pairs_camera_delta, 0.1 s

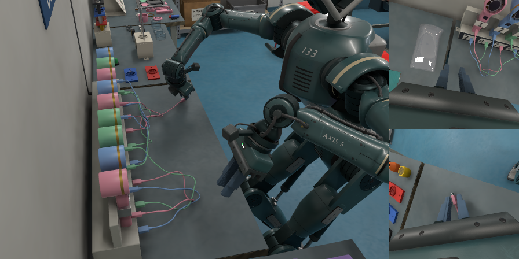R -42 -139 1520, 16 36 92, 72 59 -36, 15. L 66 123 821, -50 77 40, -21 -56 80, 23. Base. Camera 791, -1 -82 -57

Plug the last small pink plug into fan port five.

R: position x=+1 y=+7 z=+5 rotation rx=+0.0 ry=-1.6 rz=-1.1 | base forward=+0 left=+0 turn_left=+0.0
